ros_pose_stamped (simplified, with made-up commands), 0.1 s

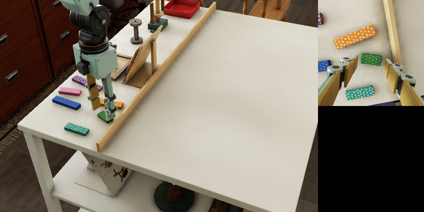R 740 -200 851, 0 0 -100, -44 -90 0, 68. Base. Camera -192 -751 1716, 73 27 -63, 33 -94 -2
pose: {position: {x: 0.7396, y: -0.2002, z: 0.8509}, orientation: {x: -0.974, y: 0.226, z: -0.001, w: 0.002}}
gripper: {position: 0.0676}
base: {forward: 0.0000, left: 0.0000, turn_left: 0.000}

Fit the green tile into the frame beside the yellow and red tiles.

pose: {position: {x: 0.7402, y: -0.2002, z: 0.8471}, orientation: {x: -0.974, y: 0.226, z: -0.001, w: 0.001}}
base: {forward: 0.0000, left: -0.0001, turn_left: 0.000}
